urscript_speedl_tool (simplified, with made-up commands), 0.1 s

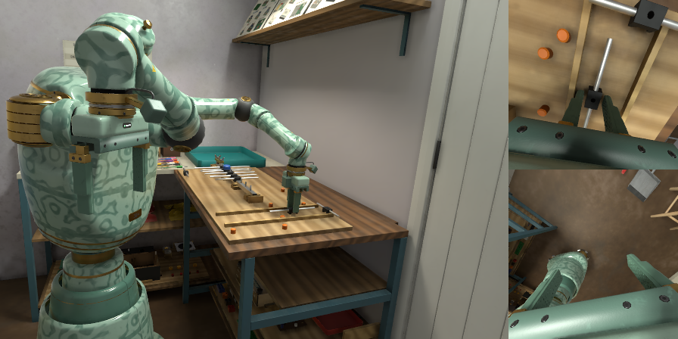R -203 169 510, 0 100 0, -30 0 -95, 110. L 162 403 1170, 0 100 0, 39 0 -92, 32. Base. Camera 440, 1 23 97, 100 -6 0

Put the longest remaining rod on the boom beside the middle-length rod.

right: speedl(in_tool([0.000, 0.000, 0.000, 0.00, 0.00, 0.00]), a=5)
right: rq_move(0)
left: speedl(in_tool([-0.006, 0.002, -0.002, 0.00, 0.00, 0.00]), a=5)
left: rq_move(255)
set_base([0.000, 0.000, 0.00])
